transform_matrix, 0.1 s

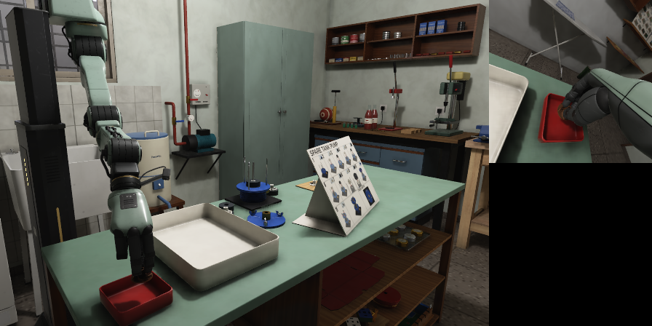R -96 -784 85, -2 -5 -100, -36 -93 5, 3, tips 19 45 148, 31 65 149, 7 69 150, -13 51 67. Base. Camera -359 -1410 457, 65 73 -22, 75 -67 0
matrix: 0.934 -0.356 -0.017 -0.096 -0.356 -0.933 -0.049 -0.784 0.002 0.052 -0.999 0.085; gripper: 0.003; thumb: 0.019 0.045 0.148; index: 0.031 0.065 0.149; middle: 0.007 0.069 0.150; ring: -0.013 0.051 0.067
base: 0.000 0.000 0.000

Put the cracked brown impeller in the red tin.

matrix: 0.934 -0.356 -0.004 -0.091 -0.356 -0.934 -0.004 -0.777 -0.002 0.005 -1.000 0.064; gripper: 0.000; thumb: 0.019 0.061 0.143; index: 0.028 0.058 0.147; middle: 0.007 0.057 0.144
base: 0.000 0.000 -0.001
